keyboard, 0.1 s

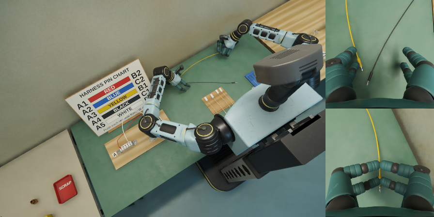R 250 1028 817, -53 85 -6, -12 0 99, 0, tips 19 -6 109, 19 7 109, -19 7 109, -19 -7 109. L 1 1026 610, 49 85 22, 49 -6 -87, 90, tips 19 53 131, 19 -54 131, -19 -53 131, -19 54 132. Base. Camera 1056, -11 92 39, 99 12 0

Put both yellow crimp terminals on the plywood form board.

L> a2 r9 w4 i1 e1 x19 thumb 0 -4 -5 index 0 4 -3 middle 0 3 -4 ring 0 -3 -1
